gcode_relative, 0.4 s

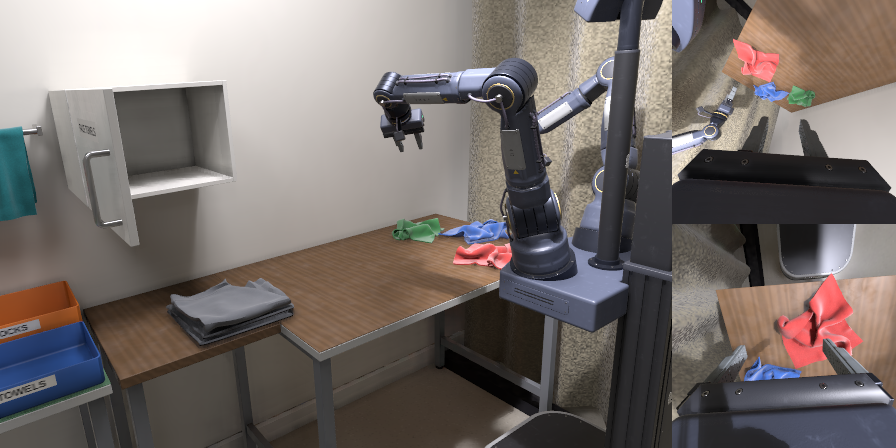R 393 -226 203, 0 0 -100, -1 100 0, 110. L 416 275 452, 33 -60 -72, 79 60 -14, 44. Base. Camera -675 1281 665, 80 -54 -28, -57 -82 -6

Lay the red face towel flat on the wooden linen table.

T1 G91 G1 X0.0 Y-0.4 Z-0.1
T2 G91 G1 X47.4 Y-75.8 Z-75.7 A17.9 B8.9 C4.1 S43.8
